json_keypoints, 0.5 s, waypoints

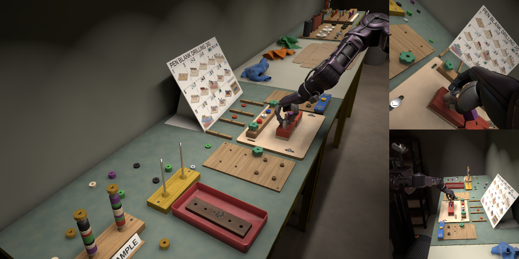R 475 36 69, 3 2 -100, 96 28 3, 16, tips 11 25 104, 20 54 105, 6 54 104, -8 36 47, -19 35 43. Base. Camera -28 862 588, 67 -55 -51, -65 -76 -5
{"arm": {"points": [471.7, 33.8, 188.9, 457.6, 30.9, 68.4, 492.2, 41.0, 69.5], "thumb": [11.4, 25.4, 103.8], "index": [19.9, 53.7, 104.6], "middle": [5.8, 54.2, 104.5], "ring": [-8.2, 35.9, 46.9], "little": [-18.5, 35.4, 42.6]}, "base": [0.0, 0.0, 0.000]}

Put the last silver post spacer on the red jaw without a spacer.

{"arm": {"points": [498.5, -12.7, 242.8, 476.6, -16.8, 122.3, 524.7, -5.3, 123.4], "thumb": [12.4, 18.3, 104.8], "index": [19.9, 60.8, 105.4], "middle": [5.6, 61.8, 104.6], "ring": [-8.1, 34.7, 53.5], "little": [-17.6, 32.5, 47.5]}, "base": [0.0, 0.3, 0.000]}
